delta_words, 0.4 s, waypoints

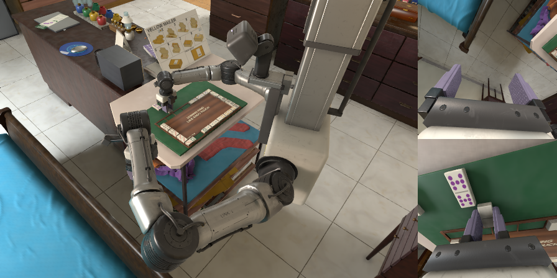R -185 982 1170, 0 100 0, 67 0 74, 23. L -179 707 565, 0 100 0, 32 0 95, 94. Base. Camera 1010, 2 72 70, 100 -3 0

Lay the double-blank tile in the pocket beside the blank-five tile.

R right 4 up 20 away 1 cw 3 close 5 L right 0 B500500500
